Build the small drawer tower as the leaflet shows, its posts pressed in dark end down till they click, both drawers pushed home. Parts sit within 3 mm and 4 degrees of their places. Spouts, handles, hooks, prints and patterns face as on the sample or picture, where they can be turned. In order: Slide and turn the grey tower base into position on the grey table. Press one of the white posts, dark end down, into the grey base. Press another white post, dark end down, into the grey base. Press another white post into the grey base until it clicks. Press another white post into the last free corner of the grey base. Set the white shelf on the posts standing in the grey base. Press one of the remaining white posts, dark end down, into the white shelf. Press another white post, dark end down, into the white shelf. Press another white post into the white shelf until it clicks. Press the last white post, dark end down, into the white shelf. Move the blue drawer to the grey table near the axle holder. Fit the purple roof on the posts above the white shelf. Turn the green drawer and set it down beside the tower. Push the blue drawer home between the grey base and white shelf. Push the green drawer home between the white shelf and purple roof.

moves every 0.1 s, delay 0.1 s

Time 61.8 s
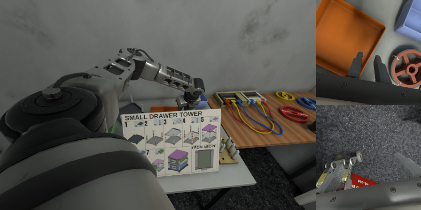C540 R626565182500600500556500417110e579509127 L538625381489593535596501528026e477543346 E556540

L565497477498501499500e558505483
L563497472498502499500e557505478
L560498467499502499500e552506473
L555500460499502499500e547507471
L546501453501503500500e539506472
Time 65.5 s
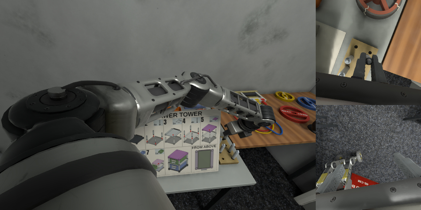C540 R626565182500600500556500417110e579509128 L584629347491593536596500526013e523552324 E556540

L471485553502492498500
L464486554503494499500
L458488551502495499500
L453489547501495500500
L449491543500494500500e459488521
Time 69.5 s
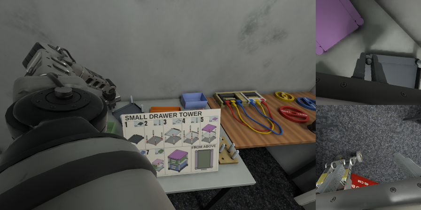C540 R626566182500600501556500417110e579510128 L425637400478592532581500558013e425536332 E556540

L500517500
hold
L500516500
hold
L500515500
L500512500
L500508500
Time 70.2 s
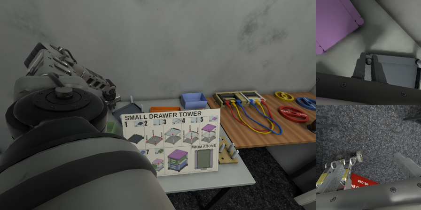C540 R626566182500600501556501417110e579510129 L425637400478592532581499558013e425537333 E556540

L500504500
L500501500
L500500500
L500500500499500500513
hold
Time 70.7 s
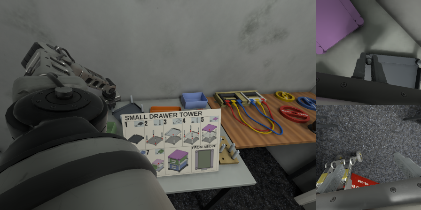C540 R626565182500600500556500417110e579510127 L425637399478593531581500558013e425536331 E556540

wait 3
L500500500
hold
hold
L500494500
L500486500
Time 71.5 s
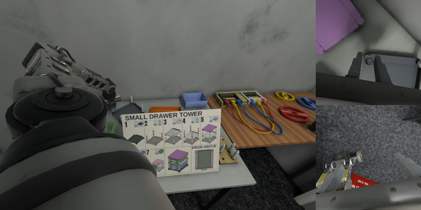C540 R626565182500600500556500417110e579510127 L425637399478593530581500558026e425536331 E556540

L500474499
L500464500
L500458500
L500458500
L499468500
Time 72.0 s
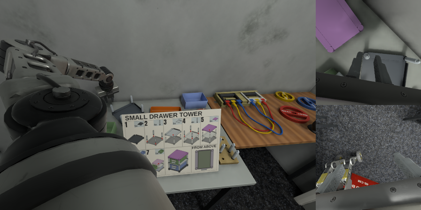C540 R626565182500600500556500417110e579510127 L425619399478593530581500558026e417532325 E556540

L499481500
L500492500
hold
hold
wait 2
B500500501
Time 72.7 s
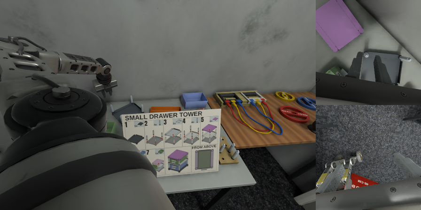C540 R626565182500600500556500417110e579510127 L425612399478593530581500558026e414530321 E556540

B500500510
B500500526
R500500501 L498500500 B500500543
B500500556
R500500501 B500500564
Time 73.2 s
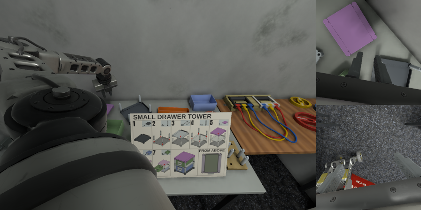C540 R626565182500600500556500417110e577510126 L425612399478593530581501558026e416530323 E556540

R500500501 L499500499 B500500565
B500500560
L500500500 B500500549
B500500533
R500500499 L502500501 B500500515
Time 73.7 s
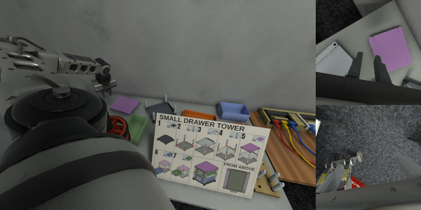C540 R626565183500600500556500417110e578509127 L424612399478593530581500558026e415530321 E556540

R500500498 L503500501
hold
hold
hold
L498503494499497499497
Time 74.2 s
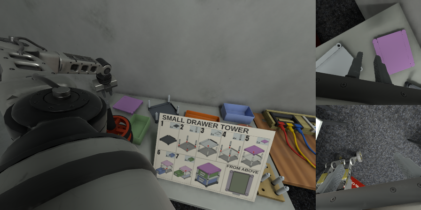C540 R626565182500600500556500417110e579510128 L425612399478593530581500558026e414530321 E556540

L496506485499493497497
L493511472498487495500
L489516459496481493500
L486522447494474490500
L484525439494470488500e482496472
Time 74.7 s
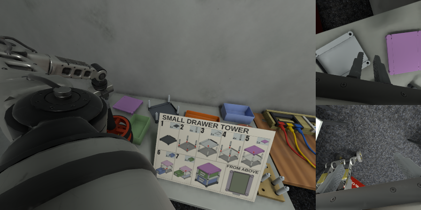C540 R626565182500600500556500417110e579510127 L421618385481596521566497575023e411529316 E556540

L484526435493468488500e482498469
L485525436493468488500e483500467
L487522444494472489500
L489518453495477491500
L492513467496484494500
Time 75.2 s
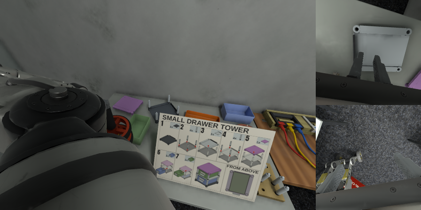C540 R626565182500600500556500417110e579510128 L414630353495600503515497599023e402528300 E556540

L495508480498491496500
L498504491499496498500
hold
hold
hold
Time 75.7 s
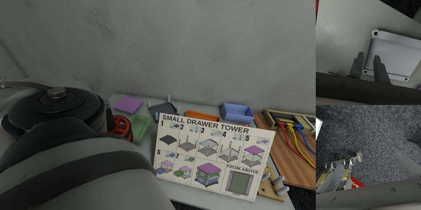C540 R626565182500600500556500417110e579510128 L412633345500600500503500600023e400528295 E556540

hold
L499504501
L499509501
L499516501
L499521501
L499520501
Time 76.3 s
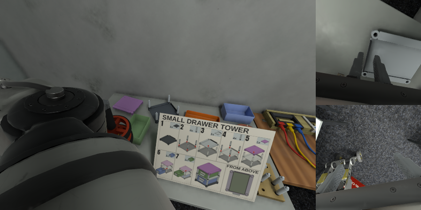C540 R626565182500600500556500417110e579510128 L412637345500600500503500600023e400530297 E556540

L500516501
L500513500
L500510500
L500505500
hold
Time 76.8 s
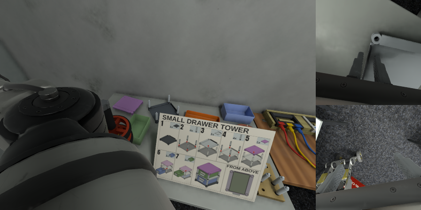C540 R626565182500600500556500417110e579510128 L411646346500600500503500600023e402535301 E556540

hold
L500500500500500500477
hold
hold
hold
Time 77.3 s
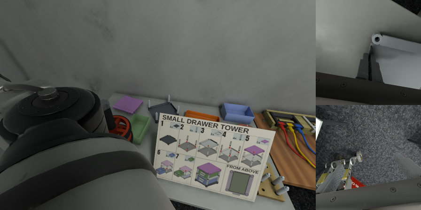C540 R626565182500600500556500417110e579510128 L411646346500600500503500600003e402535301 E556540

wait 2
L500494499
L501488499
L501485499
L501486500
L500491500
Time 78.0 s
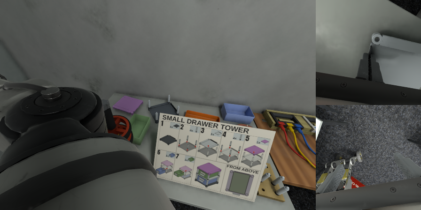C540 R626565182500600500556500417110e579510128 L412642345500600500503500600003e401533299 E556540

hold
hold
hold
L500494500
L500486500
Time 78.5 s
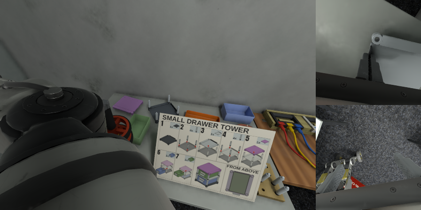C540 R626565182500600500556500417110e579510127 L412640345500600500503500600003e401531298 E556540

L500473500e496487485
L500462500e496482481
L500457499e497479480
L500458499e498481481
L500468500
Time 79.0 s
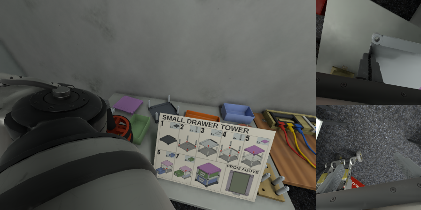C540 R626565182500600500556500417110e579510128 L412622345500600500503500600003e400523291 E556540

L500481500
L500491500
hold
hold
hold
hold
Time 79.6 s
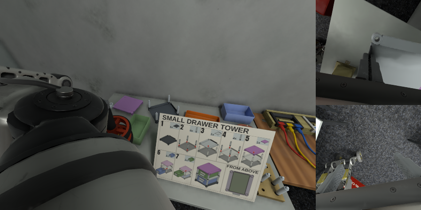C540 R626565182500600500556500417110e579510127 L412615345500600500503500600003e399519287 E556540

B500500499
B500500490
B500500474
R500500499 L501500501 B500500457
R500500498 L502500501 B500500444
B500500436
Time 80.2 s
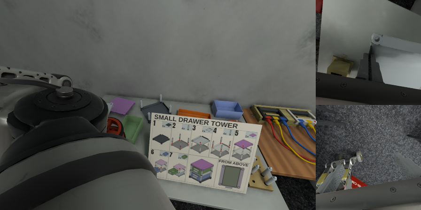C540 R626565182500600500556500417110e581510129 L412615345500600500503500600003e398519285 E556540

B500500435
B500500440
B500500451
L500499500501500500500 B500500467
B500500485
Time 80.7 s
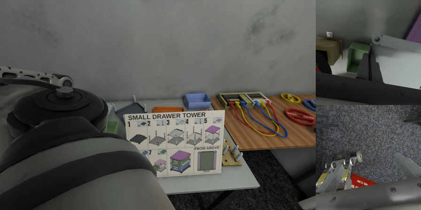C540 R626565182500600500556500417110e580510128 L412615345500600500503500600003e399519286 E556540

R500500501 L498500499
hold
R500500501
hold
hold
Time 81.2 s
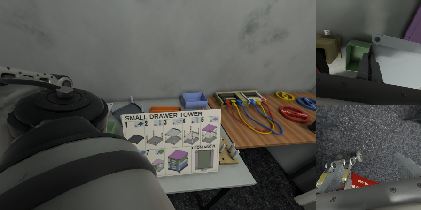C540 R626565182500600500556500417110e579510127 L412615345500600500503500600003e399519287 E556540

L503500503500497500500
L507500507500492500500
L513500514501485500500
L518501520501479500500
L523501525500475500500
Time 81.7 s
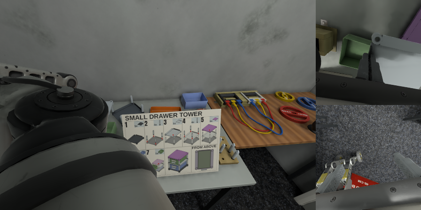C540 R626565182500600500556500417110e579510127 L416615349500600500487499599003e400519290 E556540

L526501528500471500500
L527501529501469500500
L526501529501469500500
L526501529501469499500
L527501529501469500500e514511527
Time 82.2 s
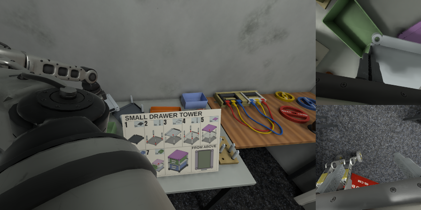C540 R626565182500600500556500417110e579510127 L429616364499600500437500578003e406522306 E556540

L527501529501469500500e515512526
L527501529501469500500e517511526
L526501529501469500500e519512526
L526501529501469500500
L526501529501469500500
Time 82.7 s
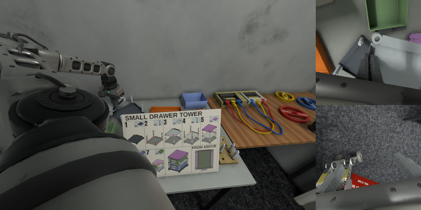C540 R626565182500600500556500417110e579510127 L443617380499600500405499531003e415528321 E556540

L526501528500469500500
L526501528500469500500
L526501529501469500500
L526501529501469501500
L526501528500470501500
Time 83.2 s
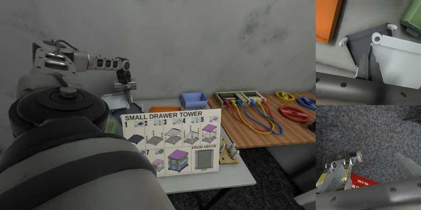C540 R626565182500600500556500417110e579510127 L457618395500600500404500474003e428535334 E556540

L524501526500473500500
L521501523501476500500
L515500516501483500500
L509500510501490501500
L504500505500495501500
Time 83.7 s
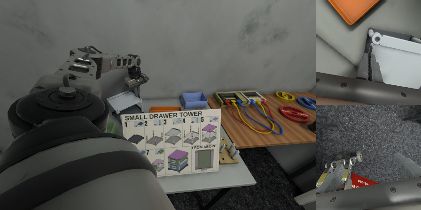C540 R626565182500600500556500417110e579510127 L468618407500600500423500436003e444542342 E556540

hold
hold
hold
L499504500
L499509500
L499513500499499500500
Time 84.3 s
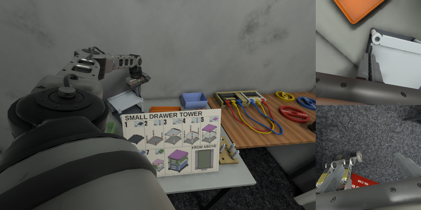C540 R626565182500600500556500417110e579510127 L469619408499600500425499434003e447543343 E556540

L499513500
L499511500
L500508500500500501500
L499507500
L500506500
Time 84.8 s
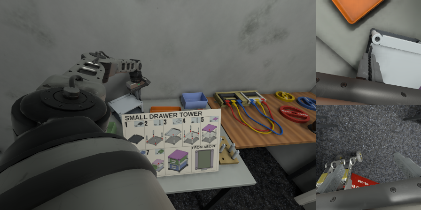C540 R626565182500600500556500417110e579510127 L468625408500600499425499433003e450546343 E556540

L500503500
hold
hold
hold
L499500500500500500533
hold
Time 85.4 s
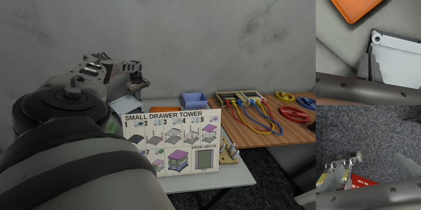C540 R626565182500600500556500417110e579510128 L468627408499600499425499433003e451546344 E556540

hold
hold
hold
hold
L500493500499503500500
L501486500499507501490
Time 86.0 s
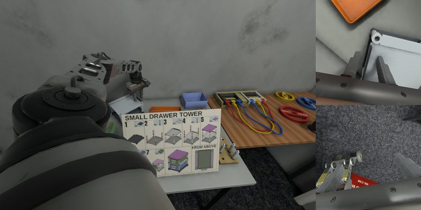C540 R626565182500600500556500417110e579510127 L468626408499600499425499434036e450546343 E556540

L507481500499511502500
L517480499498515502500e508492504
L533481500497520503500e522495506
L548484500497525504500e534497506
L559485497497530505500
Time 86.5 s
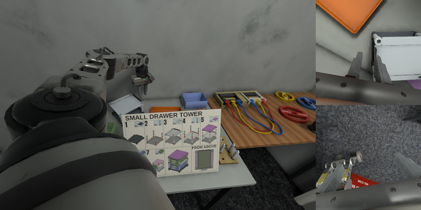C540 R626565182500600500556500417110e579510128 L478617408495600496410493457026e454543345 E556540

L564485493496533505500
L566486487495535505500
L565488482496536505500
L563491476496537506500
L561494471495538506500
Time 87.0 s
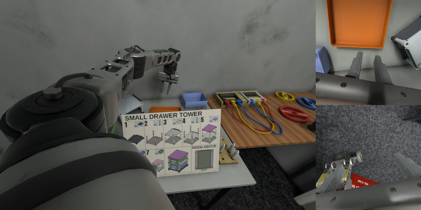C540 R626565182500600500556500417110e579510127 L512609402482598496403483520026e478543346 E556540

L560497466495538506500
L557498463495539505500e534496491
L555498461495539505500
L554499460495539506500
L555501458495540506500
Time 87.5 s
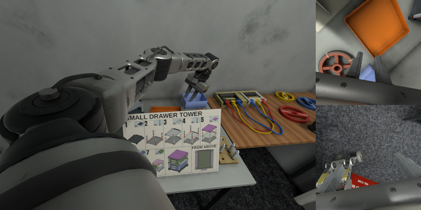C540 R626565182500600500556500417110e579510127 L543608383472596504443479580026e498541342 E556540

L554503457495540506500
L550505455495539505500
L546509452495539505500e532502476
L542513448495540506500
L538516444496540506500
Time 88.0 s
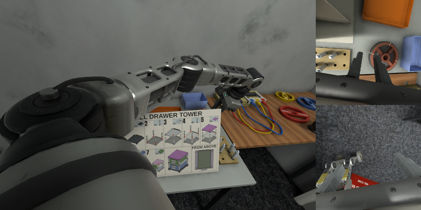C540 R626565182500600500556500417110e579510127 L570611359470593518514485598026e518543330 E556540

L531520442495539505500
L525523443495538505500
L520522448496534505500e515508480
L516520455497528504500e514506481
L511514468497519503500
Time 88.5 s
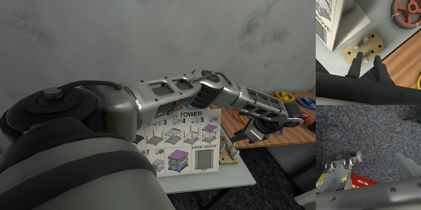C540 R626565182500600500556500417110e579510127 L585622329477593530574497567026e529548318 E556540

L506509481498511502500
L502504492499505500500
hold
hold
hold
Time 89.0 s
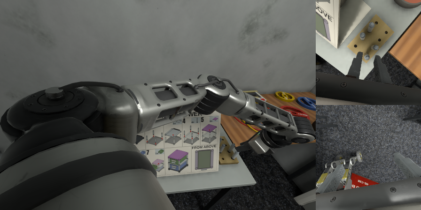C540 R626565182500600500556500417110e579510127 L587625322480593531584500555026e531550314 E556540

L500505500
L500512500
L500522500
L500528501
L500525500
L500517500
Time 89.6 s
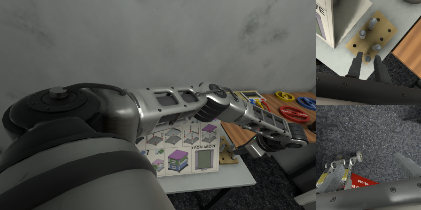C540 R626565182500600500556500417110e579510127 L587633322480593531583500555026e532555310 E556540

L500508500
hold
hold
L500500500500500500474
hold
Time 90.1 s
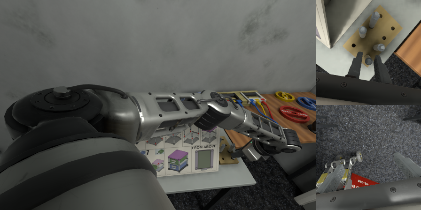C540 R626565182500600500556500417110e579510127 L587638322480593531583500555026e532558308 E556540

hold
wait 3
L500494500
L501486500
L504475502500499499500
L507466504499498498500
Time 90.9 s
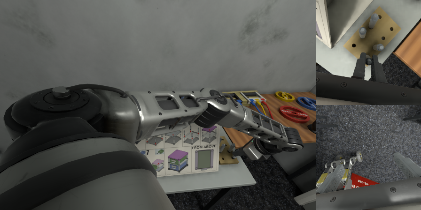C540 R626565182500600500556500417110e579510127 L588635322480593531584500555013e532556309 E556540

L508457509499497497500e498474514
L506452514498496497500e496471516
L499450525499494498500e491471519
L491450534500493500500e488473520
L482453541501493501500e484474523
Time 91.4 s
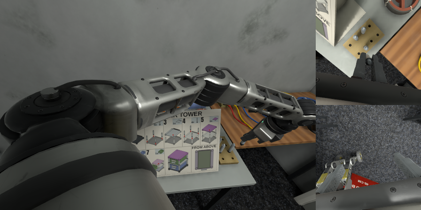C540 R626565182500600500556500417110e579510128 L590612329482594528580497560013e530543318 E556540

L475459544501492502500
L468466547501491502500
L463472547501491502500
L457478546501490501500
L453484543501489501500e462489525
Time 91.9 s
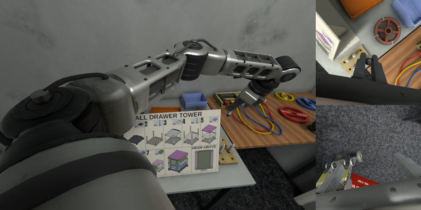C540 R626566182500600500556500417110e579510127 L576592352476593526570498572013e517533331 E556540

L449489541500489501500e460491523
L447493540500489501500e459494520
L445497538500489501500
L444500535500489501500
L443504532499489501500
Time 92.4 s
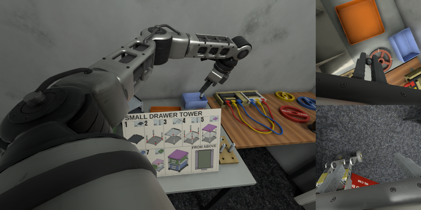C540 R626565182500600500556500417110e579510127 L548586374470593521554498584013e496528343 E556540

L442508529499489500500
L440513525500489500500
L440517522500489501500e458503503
L441523516500490501500e460505501
L442528511500491501500
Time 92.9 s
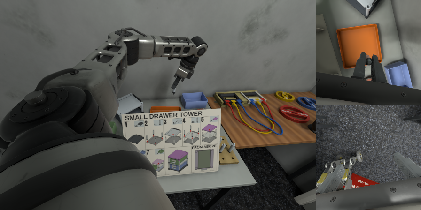C540 R626565182500600500556500417110e579510127 L516591389466593514535499594013e472531347 E556540

L443532507500491501500
L447531505500492500500
L454527504500493500500
L462520504500494500500
L474514503500496500500
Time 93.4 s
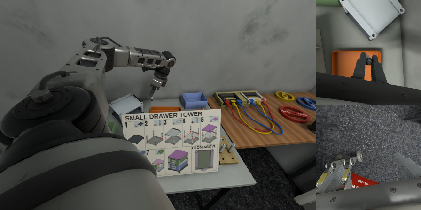C540 R626565182500600500556500417110e579510127 L488607392463593508520500598013e453536345 E556540

L484509502500498500500
L493504500
L498501500
hold
hold
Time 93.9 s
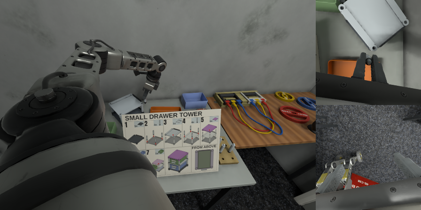C540 R626565182500600500556500417110e579510127 L479611393463593507517500599013e449537344 E556540

L496501504
L490503509
L486505513
L485506514
L490508509500500499500
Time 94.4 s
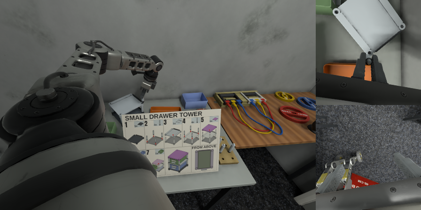C540 R626565182500600500556500417110e579510127 L475613397463593506516500599013e449538344 E556540

L496509503
L499510501500500500500
L500510500
L500511500
L500511500
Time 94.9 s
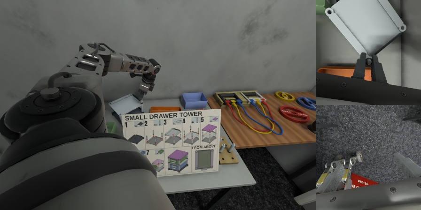C540 R626565182500600500556500417110e579510128 L473617399463593506516500599013e450539344 E556540

L500516500
L500520500
L500520500
L500520500
hold
hold
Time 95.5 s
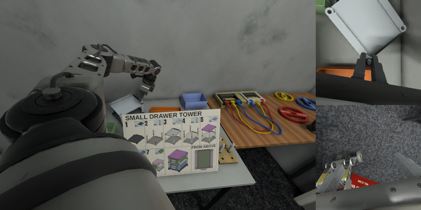C540 R626566182500600501556501417110e579510129 L473618400462592507516499599013e452540346 E556540

L499515500
L499511500
L500506500
L500502500
L500501500
L500501500500500500513
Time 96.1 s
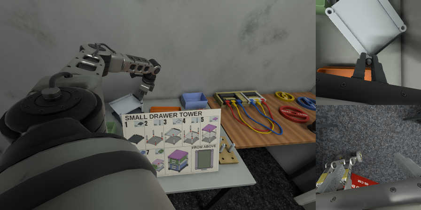C540 R626565182500600500556500417110e579510128 L473617399463593506516500599013e450539344 E556540

L500501500500500500500
hold
hold
hold
hold
L500493500500501500500
